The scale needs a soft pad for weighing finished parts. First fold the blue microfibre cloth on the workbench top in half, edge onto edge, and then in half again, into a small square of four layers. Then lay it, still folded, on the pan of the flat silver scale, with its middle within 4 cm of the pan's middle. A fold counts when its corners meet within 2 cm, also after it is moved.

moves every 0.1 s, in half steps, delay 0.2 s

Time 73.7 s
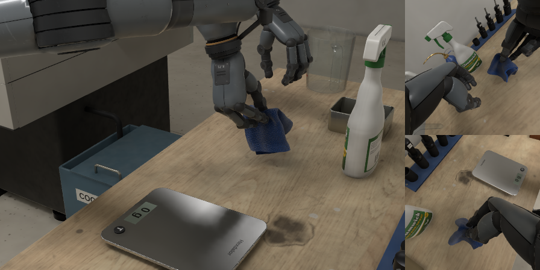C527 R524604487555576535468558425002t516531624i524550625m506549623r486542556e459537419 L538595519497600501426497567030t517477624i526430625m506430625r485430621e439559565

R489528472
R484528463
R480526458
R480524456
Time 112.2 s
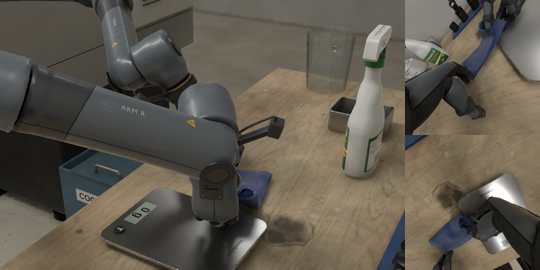C527 R508617440513553584492585448002t517539623i524557624m506557625r486543557e425538382 L499623480493598520406487531076t517500624i528407624m506407625r483407621e440556559

R502500508
R506502511
R506502513
R506500511 L498504501
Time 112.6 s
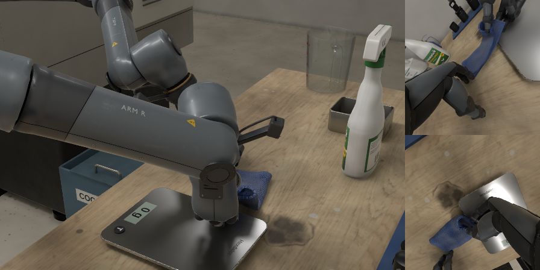C527 R508617442513553584492585448002t517539623i524557624m506557625r486543557e426539383 L499623480494598520406487531076t517500624i528407625m506407625r483407621e440556559

L498492501
L494480506e500482506
L484468528501504502500e494472535
L475462546500506500500
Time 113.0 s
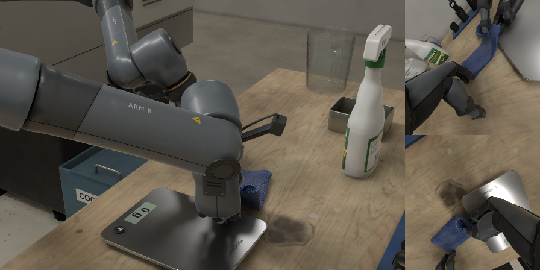C527 R509618443513553584492585448002t517539623i524557624m506557625r486543558e427539383 L499622480493598520406487531076t517500624i528407625m506407625r483407621e440555559

L482474535500504500500
hold
L500500500
R501502497
